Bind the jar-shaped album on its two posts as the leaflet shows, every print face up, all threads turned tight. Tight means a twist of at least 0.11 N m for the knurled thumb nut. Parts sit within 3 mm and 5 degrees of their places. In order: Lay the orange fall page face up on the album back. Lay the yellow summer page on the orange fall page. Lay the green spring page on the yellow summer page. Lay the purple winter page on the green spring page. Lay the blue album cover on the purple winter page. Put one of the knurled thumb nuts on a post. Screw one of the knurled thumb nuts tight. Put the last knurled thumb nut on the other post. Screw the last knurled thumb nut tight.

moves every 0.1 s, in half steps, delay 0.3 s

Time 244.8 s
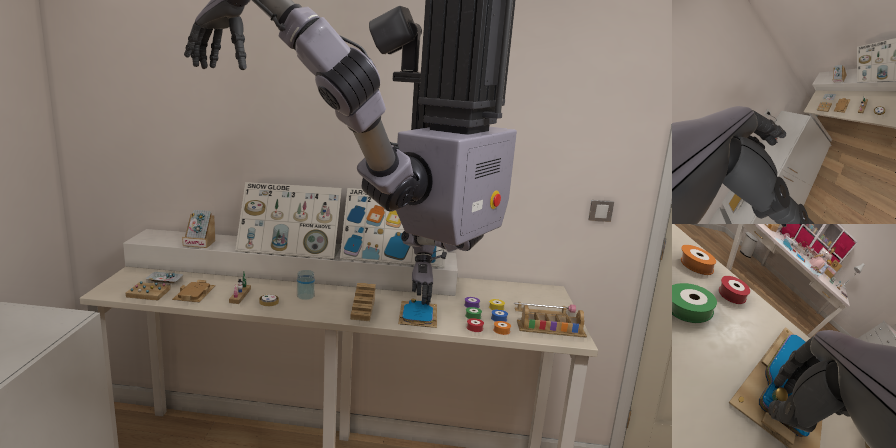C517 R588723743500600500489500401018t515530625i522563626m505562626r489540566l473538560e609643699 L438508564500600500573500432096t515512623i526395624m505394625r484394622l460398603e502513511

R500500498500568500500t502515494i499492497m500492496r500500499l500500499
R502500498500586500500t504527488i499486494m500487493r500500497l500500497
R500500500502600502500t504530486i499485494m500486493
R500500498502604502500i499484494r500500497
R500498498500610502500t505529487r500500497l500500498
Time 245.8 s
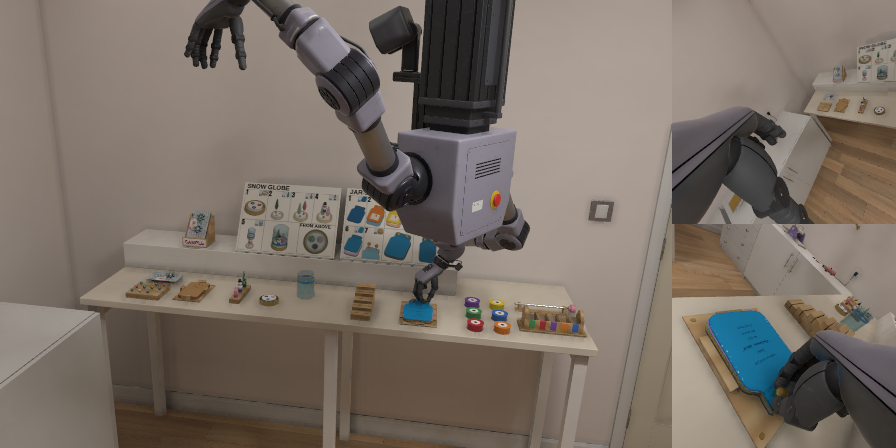C517 R588723743502600500401502485008t514536623i521559625m505558624r489540560l473538555e646638687 L438508564500600500573500432096t515512623i526395624m505394625r484394622l460398603e502513511

R496498499504586501500t504519493l500501499
R496500501504586501500t503518493i499490496m500492496r500501499l500501499
R496500501504590501500t503517494r500501499
R498500502502598498500i499491497l500501499
R498500502502604498500
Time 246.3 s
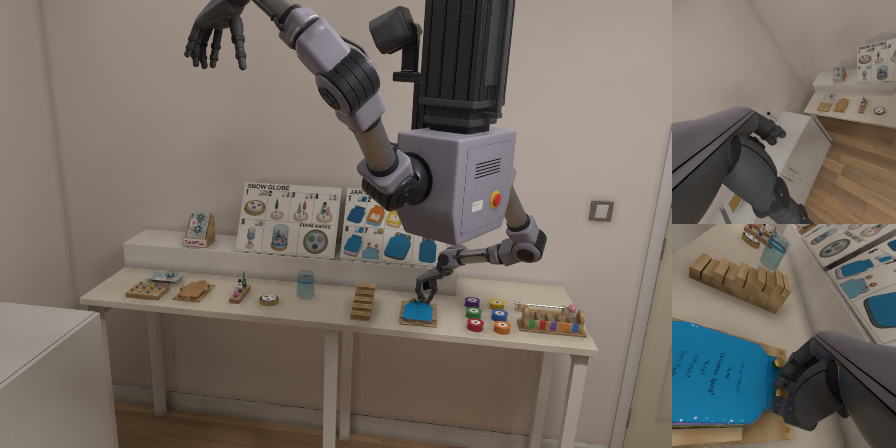C517 R588723743501600499425502566008t515535623i522559625m505558624r488542557l473539552e651643668 L438508564500600500573500432096t515512623i526395624m505394625r484394622l460398603e502513511

R498500502502608498500
R498498502502608498500
R498498502503610497500
R498500502501610496500
R499500504500608498500
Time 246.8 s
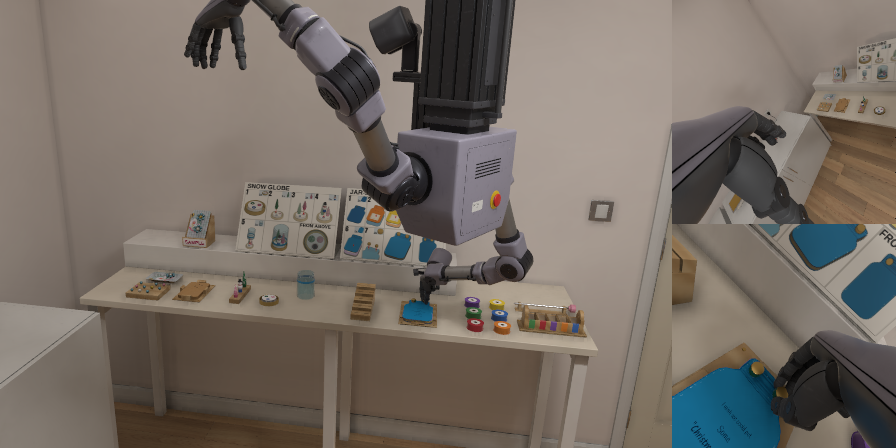C517 R588723743499600499505501600009t515535623i522559625m505558624r488543556l472540551e635653656 L438508564500600500573500432096t515512623i526395624m505394625r484394622l460398603e502513511

R499498504500608498500
R500498502500608498500
R500498502498604498500
R500498502498596498500
R502498500498582498500
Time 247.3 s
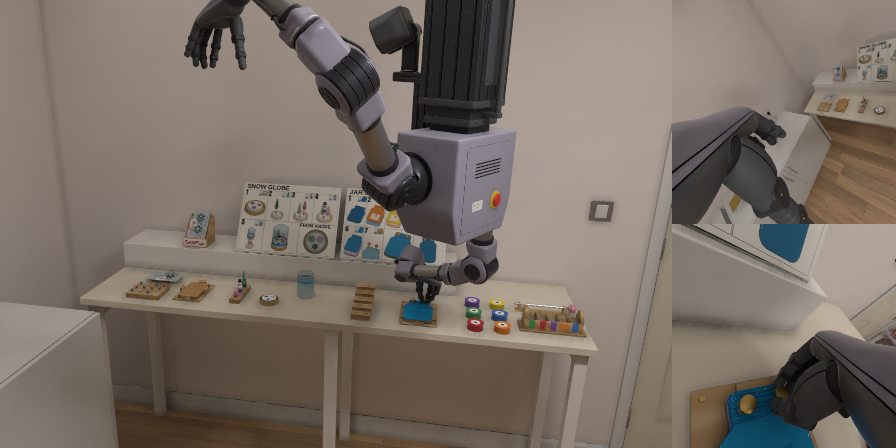C517 R588723743499600500587501549009t515535623i521559625m505558624r488543556l472540551e611657664 L438508564500600500573500432096t515512623i526395624m505394625r484394622l460398603e502513511

R502498500498564498500
R500498500498538500500t501509497i500495498m500496498
Rt500501500i500499500m500499500
R500498500498494500500t500499500i500501500m500501500
R500496500498480500500
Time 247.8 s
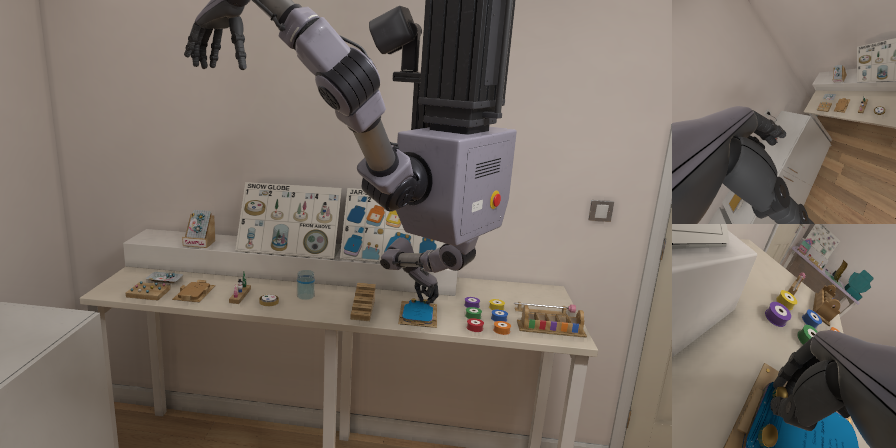C517 R588723743500600501596500471009t515535623i521559625m505558624r488543556l472540551e598653680 L438508564500600500573500432096t515512623i526395624m505394625r484394622l460398603e502513511

R500496500500460500500t500500499i500501500m500501500
R500498500500438500500t500499500i500501500
R498498500500418500500t500497500i500503500m500503500
R498498500500402500500t500497500m500504499
R500500498500394500500t500498500
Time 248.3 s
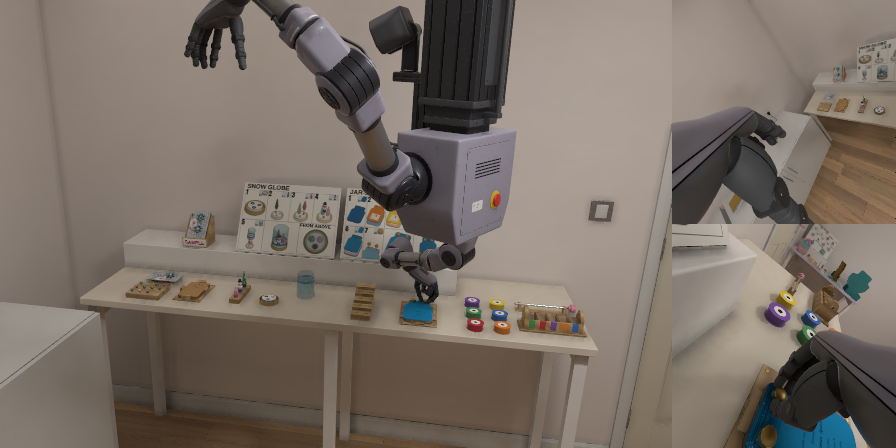C517 R588723744500600500598500481013t515533624i522561625m505560625r488543556l472540551e599654679 L438508564500600500573500432096t515512623i526395624m505394625r484394622l460398603e502513511

R500500498502390500500i500502500m500502500r500498504l500499503
R500500498502392500500t500499501m500501501r500497506l500499504
R500500498502390502500r500497507l500499504
R500500498500390502500r500499506l500499505
R500500498500392502500r500500504
